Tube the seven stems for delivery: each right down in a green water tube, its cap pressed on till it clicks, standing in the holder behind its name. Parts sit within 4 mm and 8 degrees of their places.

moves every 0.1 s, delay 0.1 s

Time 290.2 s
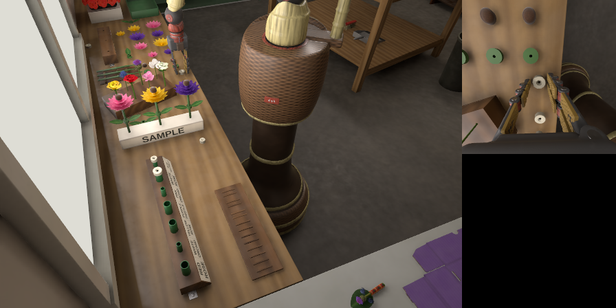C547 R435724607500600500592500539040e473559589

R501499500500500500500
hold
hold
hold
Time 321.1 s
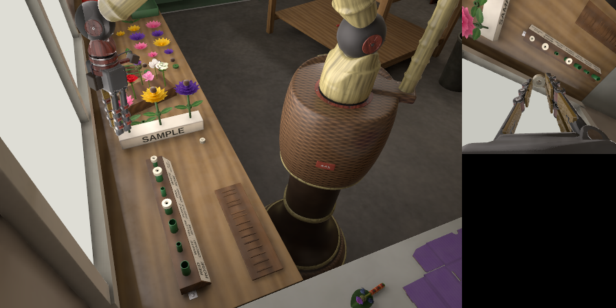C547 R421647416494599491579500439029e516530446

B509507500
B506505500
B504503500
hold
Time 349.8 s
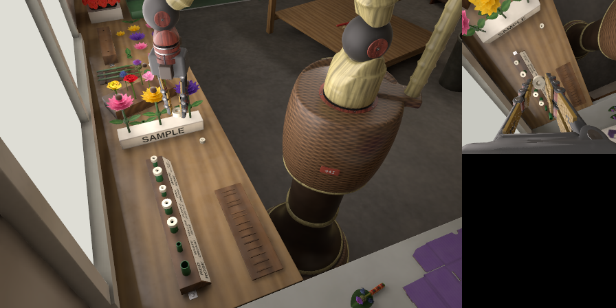C547 R460646430500600501600500492029e542514448

R508506429499497500500
R507508429499497500500
R507512430499497500500
R507514431
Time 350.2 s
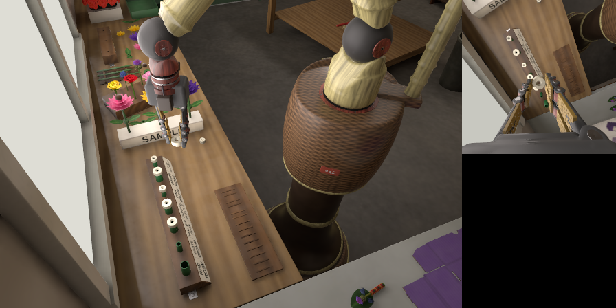C547 R462649402500600501600500495029e540518436

R508518432499497500500
R508522434499497500500
R508527435499497500500
R507531437498497501500
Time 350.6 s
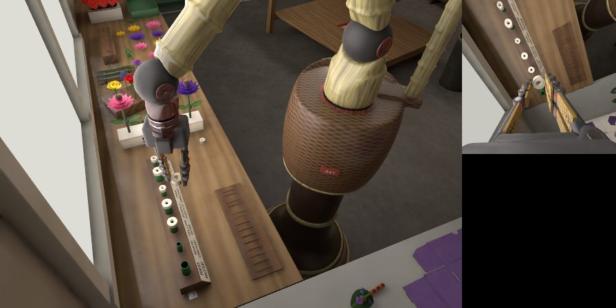C547 R464655378500600501600500498029e536525421

R507537442498497501500
R506542449
R505544461499498500500
R504542472499498500500
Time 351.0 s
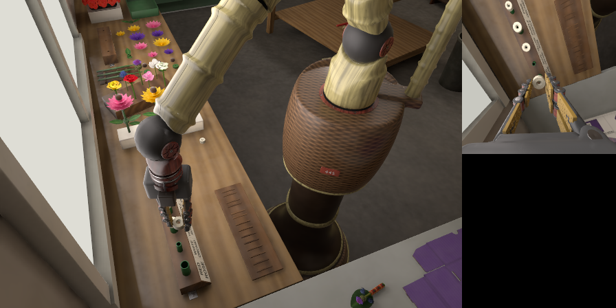C547 R467668354500600501600500502029e531538406

R503535484499498500500
R503528491499498501500
R502520496
R502514498
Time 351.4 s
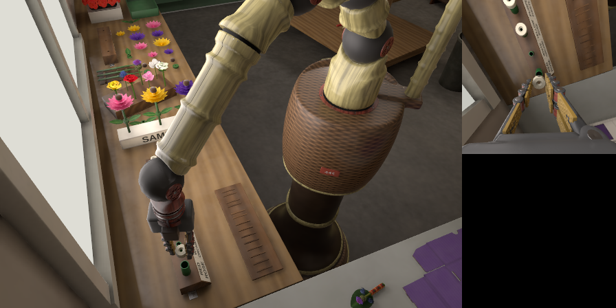C547 R468685343501600501600499504029e527549398

R501506499
R501501499
hold
hold
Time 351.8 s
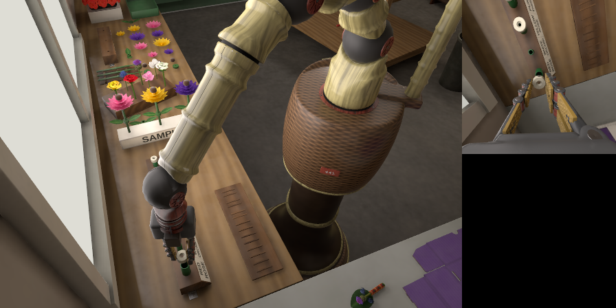C547 R468690342500600500600500505029e526551397

hold
hold
hold
R502498503
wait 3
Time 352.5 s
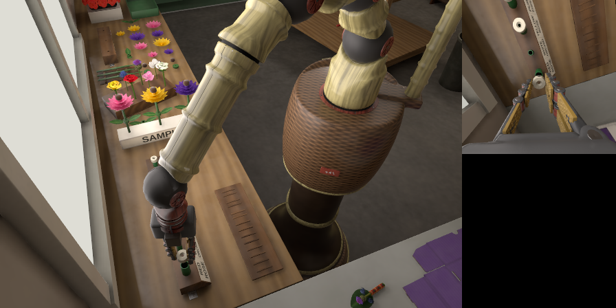C547 R468690343500600500600500505029e526551397

R501508502
R501519502
R502527502
R501524501
R502517501
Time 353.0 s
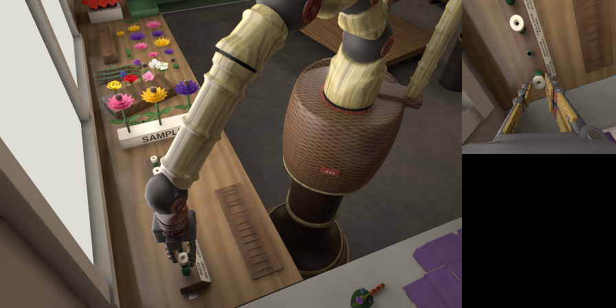C547 R468697343500600500600500505029e525556396

R502510501
R501506501
R501506502
R501503501
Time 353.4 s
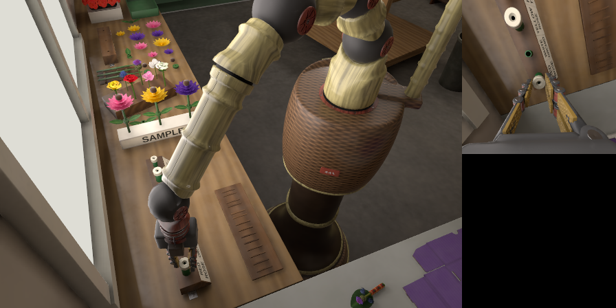C547 R468703343500600500600500505029e523559394

hold
R501500501500500500500
hold
hold
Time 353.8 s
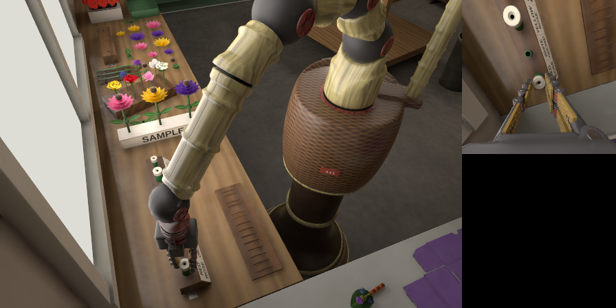C547 R468704343500600500600500505029e523560394

R501498501
hold
hold
hold
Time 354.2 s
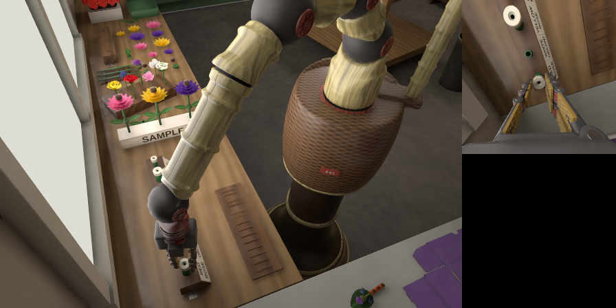C547 R468704343500600500600500505029e523560394

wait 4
R501498501500500500513
hold
hold
hold
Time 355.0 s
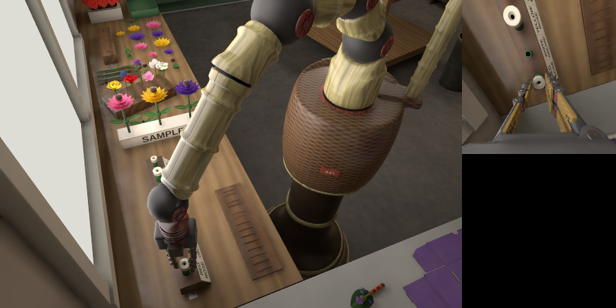C547 R468704343500600500600500505030e523560394

hold
hold
R502496501
R502489501500501500500
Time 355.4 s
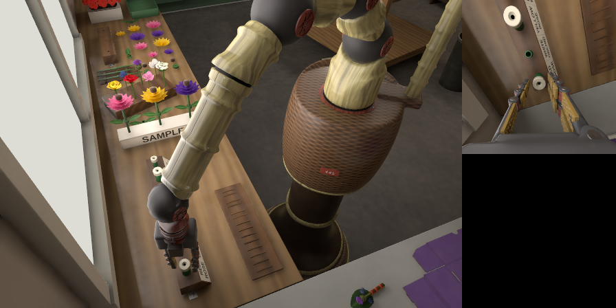C547 R468704343500600500600500505043e523560394

R502483502500504500494
R501480504499512501500
R502483510499520500500
R502484518499528500500
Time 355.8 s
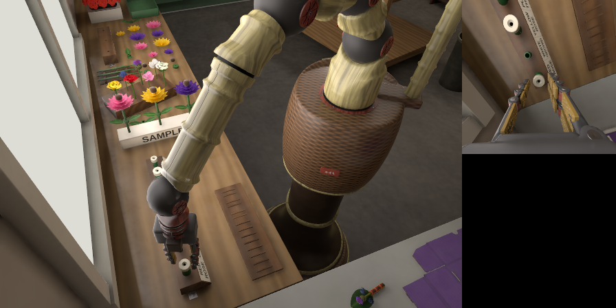C547 R468699344500600500600500499042e524556396

R502484526499532500500
R502484534499534501500
R502485540499535501500
R503487546499535501500
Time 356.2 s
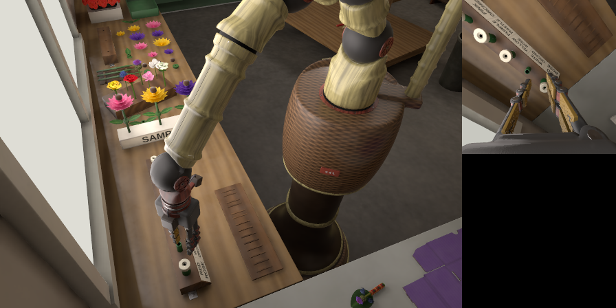C547 R468692355499600498588500452036e526549402

R503489550499535501500
R503491553499534501500
R502493556500534501500
R502494559500535501500
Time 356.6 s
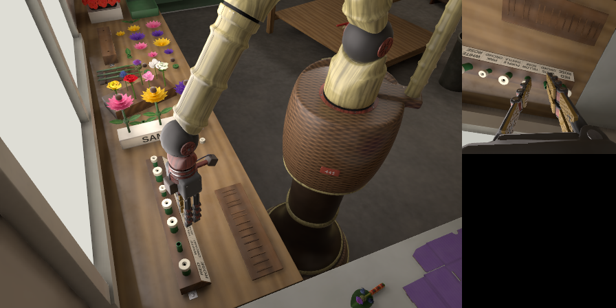C547 R469689375496600497556499417036e527540414

R503496561500535501500
R503497562501535501500
R503498564501534501500
R503499565501534501500
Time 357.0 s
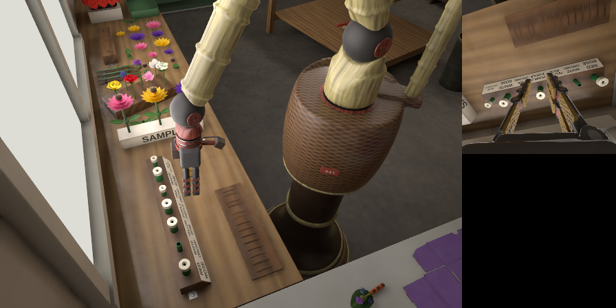C547 R469688399494600499510499401036e528534426

R503501566501535501500
R503504566501535501500
R502505565502535501500
R502507565502535501500
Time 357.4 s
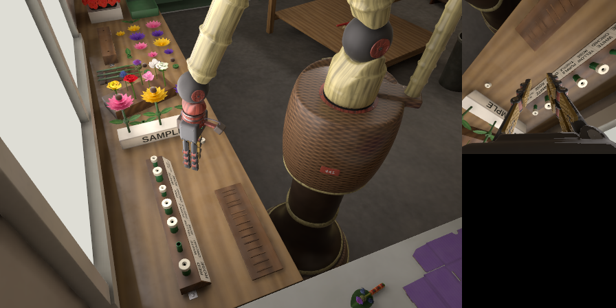C547 R470689422492600501469499405036e528531438

R502508565502535501500
R502510564502534500500
R502512562501534500500
R501514560501535500500
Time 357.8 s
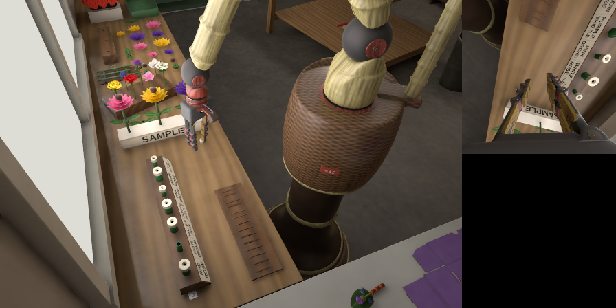C547 R470693451494600506424500435036e526533451

R502517557502535500500
R501518550502532500500
R502519541502529500500
R501518531502525501500
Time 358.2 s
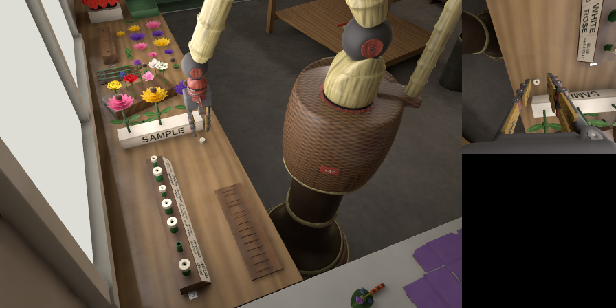C547 R470701472498600508403500476036e521539462

R501518522502521501500
R500515514501517501500
R501513509501513500500
R500508505501509500500
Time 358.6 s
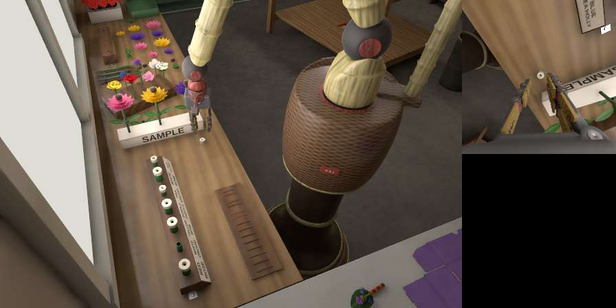C547 R470708480501600510400500505036e518545468

R501506503501506500500
hold
hold
hold
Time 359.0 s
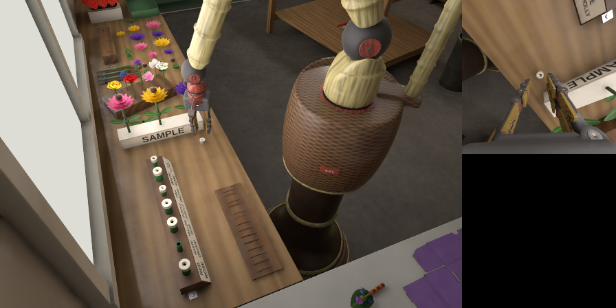C547 R470710481502599511401500512036e516548468

R501506502500500500496
R500515503
R500524504
R499526503
R501522502
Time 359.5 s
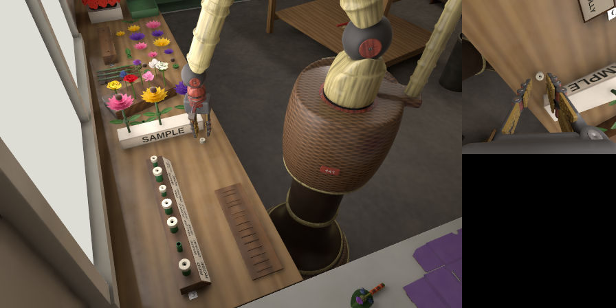C547 R470716482502599511401501512032e513553469

R501515501
R502507501
hold
hold
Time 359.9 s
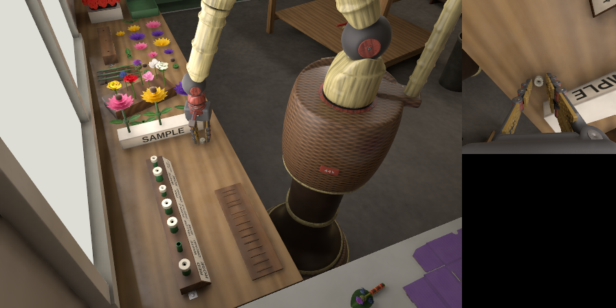C547 R469723483502599511401501512033e511559470

R501498500499500501481
hold
R501499501500500500500
R501499501
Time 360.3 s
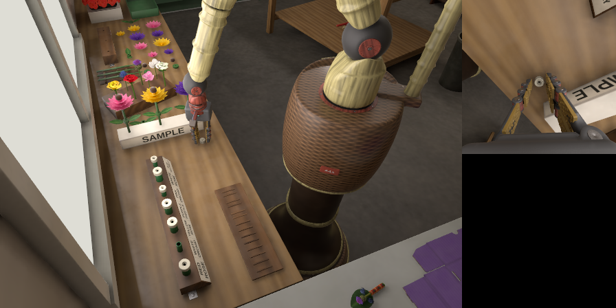C547 R469723482501599510401500512032e511559470

hold
hold
hold
hold
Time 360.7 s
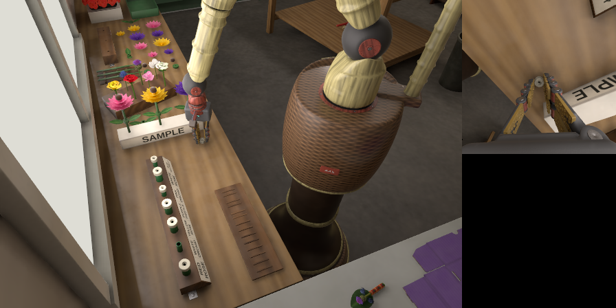C547 R469724483501599510401500512021e510559470

R501498500500500500490
hold
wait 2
R502499501
hold
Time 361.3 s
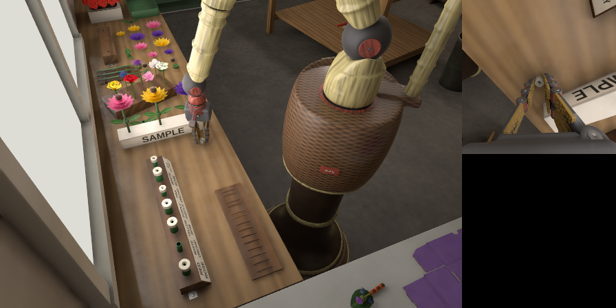C547 R469723482502599510401500512020e510559470

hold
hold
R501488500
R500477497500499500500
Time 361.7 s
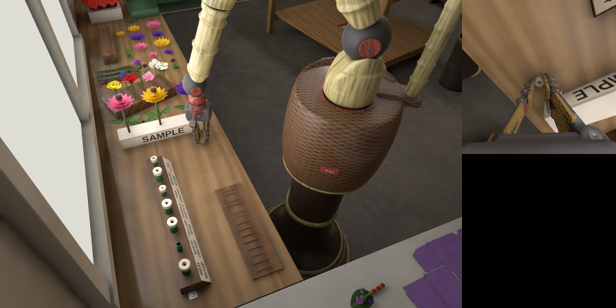C547 R470723483502599510401500512020e510559470

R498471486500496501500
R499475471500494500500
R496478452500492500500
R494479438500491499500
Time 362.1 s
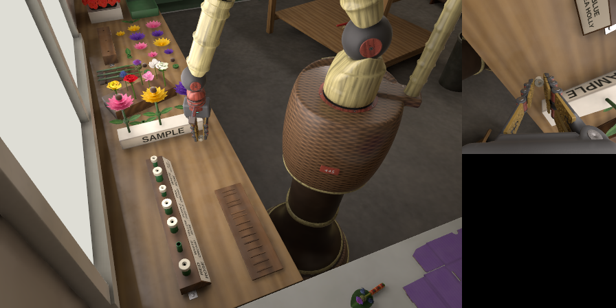C547 R469715477500599511400499507021e514552466

R493480431499491499500
R493481430499492500500
R494483431499492500500
R494484431499493500500
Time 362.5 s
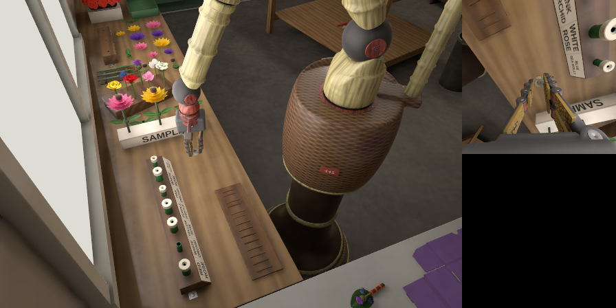C547 R466706447499599512400500494021e517547450

R494485430498493500500
R493485430498493500500
R494486429499492500500
R494485429499492500500
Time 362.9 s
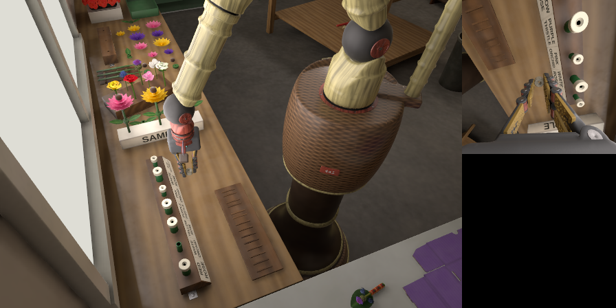C547 R463701420498599511401500484020e520545434

R495486429499493500500
R495486430499493500500
R496487430499493500500
R498487432499492500500
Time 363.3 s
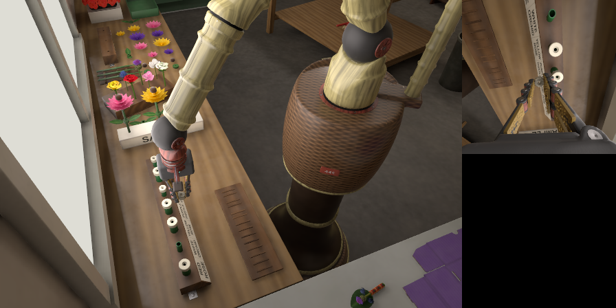C547 R461696394497599511403500475020e522547420

R500489439499493500500
R501491449499494500500
R503494461499495500500
R504495470498495500500
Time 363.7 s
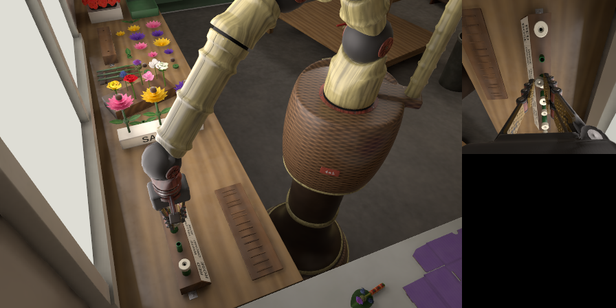C547 R461693367496599511406500465020e524551408

R505497480
R504497486499498500500
R503498493
hold
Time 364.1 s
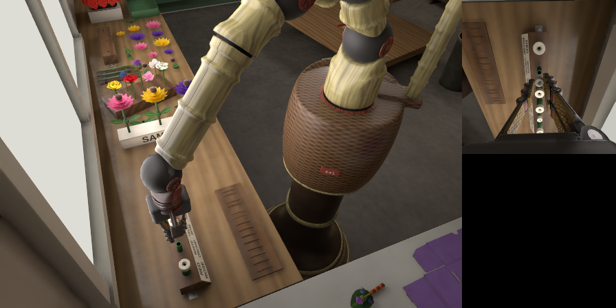C547 R462692359496599510408500461020e525552403

hold
hold
R501508501
R501519500
R502526500
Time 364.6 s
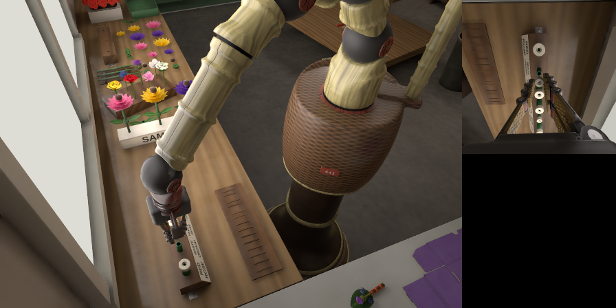C547 R462692359496599509408500461020e525553403

R501524500
R501517501
R502511501
R501505501
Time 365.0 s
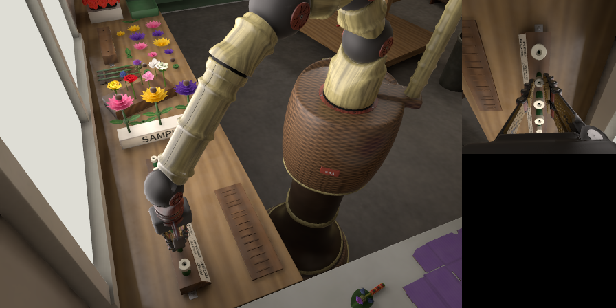C547 R462702358497599510408501461020e522560400

R502505501
R501503501
hold
hold
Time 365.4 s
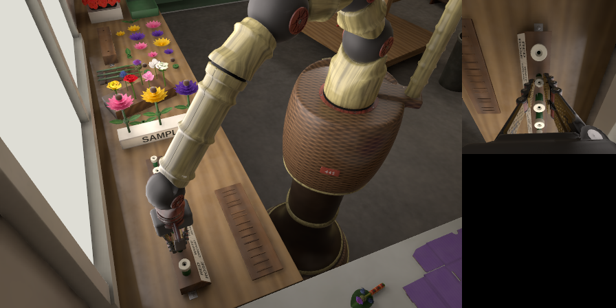C547 R462705359496599509408500461020e522562400

R501498500
hold
hold
hold
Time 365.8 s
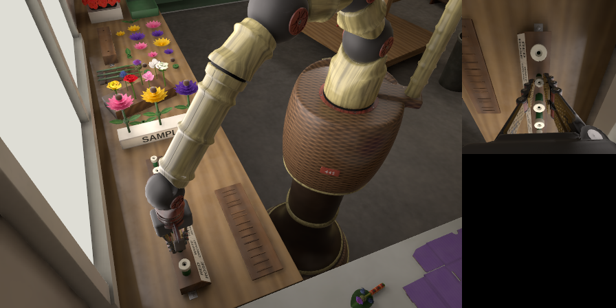C547 R462705358496599510408500461020e522562400

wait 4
R501498501500500500514
hold
hold
hold
R502498501
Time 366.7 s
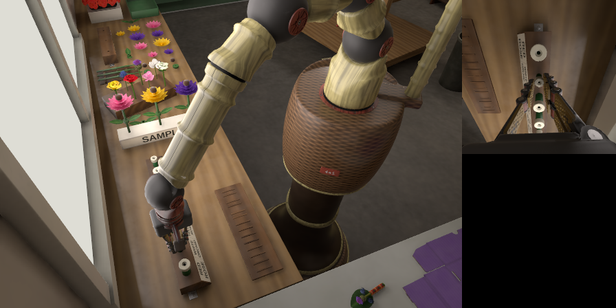C547 R462705358497599510408501461022e521562400

hold
R502496501
R502488502499500500500
R503477504498502500494
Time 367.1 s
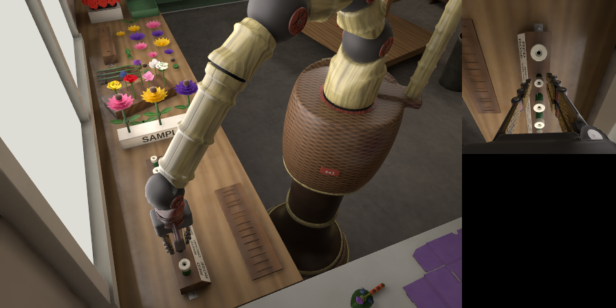C547 R462705358497599510408501461034e522562400

R506464511494507499500
R511458522490512497500
R516455537487516496500
R521458549486517495500
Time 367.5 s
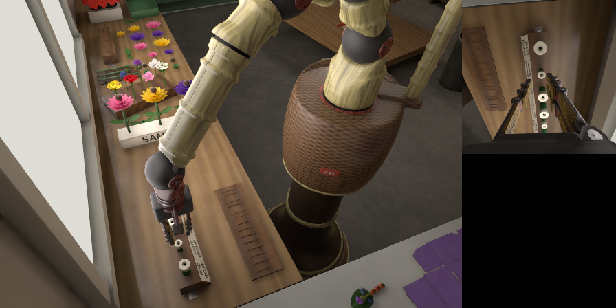C547 R464694362498600502405499469034e525550407

R523463556486517496500
R522468559486516497500
R522473561487516498500
R521477563487515499500
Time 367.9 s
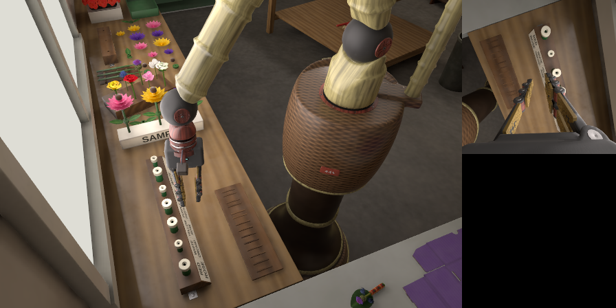C547 R472679383501598482400499491028e533532428

R520480564488515500500
R518482566488515500500
R517485566488514501500
R515487567488514502500
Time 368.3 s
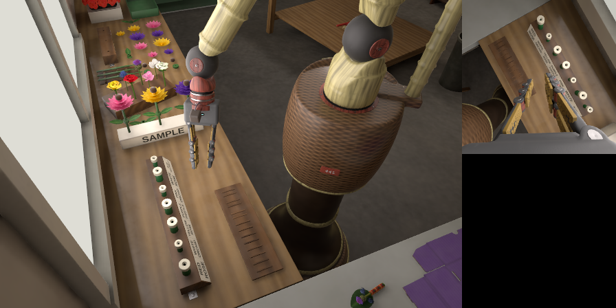C547 R479671409495594465401499513028e546524448

R513490568489514502500
R511491569489514503500
R510494569489514503500
R508495570489514504500
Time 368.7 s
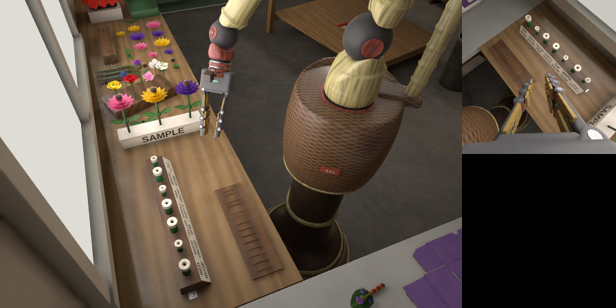C547 R484666436483586452405500532028e557523463

R505497570489514505500
R503499570490514506500
R501501570490514506500
R499503571490515506500
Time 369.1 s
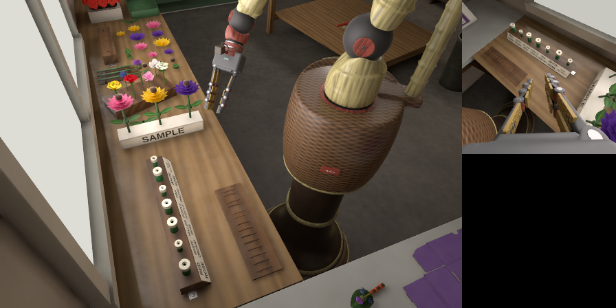C547 R486665460469577444412500547028e560527476

R496505571490515507500
R493507570490515508500
R490509569491514509500
R488511567491514509500
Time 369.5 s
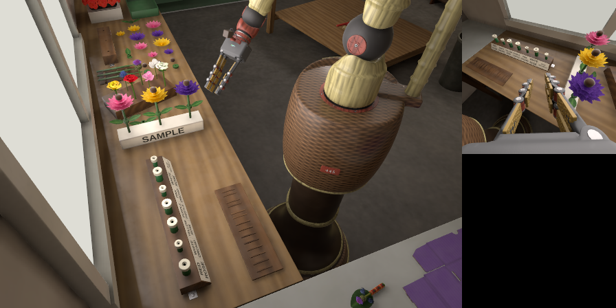C547 R484667491449563441425500566028e558535493

R485512566491515510500
R482514564492515511500
R478517563493515511500
R474519560493515511500
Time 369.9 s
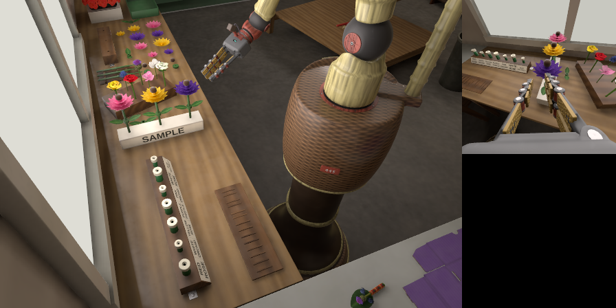C547 R478672518430547446439500579028e556549512

R470521558493516512500
R467523555494516513500
R463526551495515513500
R460528546495515513500
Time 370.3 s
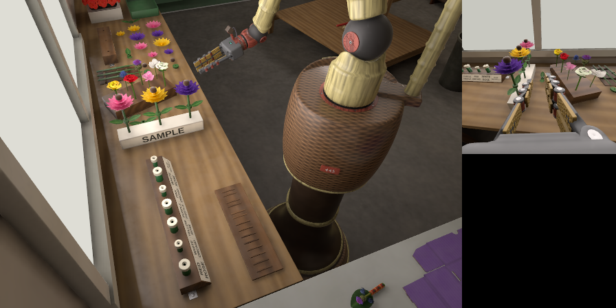C547 R467680543414529458456500590028e553569527

R457529538496515512500
R457529530497514511500
R460526520498512510500
R465523511498510509500
